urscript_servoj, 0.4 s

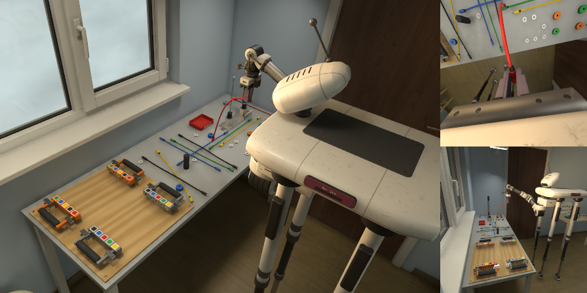R joints 95 107 -66 87 -72 114 -1, 569 -374 387, -1 1 -100, 1 -100 -1, 12. Torso joints 580. Base. Camera -133 879 1155, 45 -67 -60, -80 -60 7
servoj([1.6501, 1.8631, -1.1569, 1.5256, -1.2631, 1.9884, -0.0088])
rq_move(227)
set_torso([0.580])
set_base([0.000, 0.000, 0.0000])

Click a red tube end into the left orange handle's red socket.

servoj([1.6512, 1.8627, -1.1558, 1.5259, -1.2629, 1.9878, -0.0091])
rq_move(255)
set_base([0.009, 0.059, 0.0002])
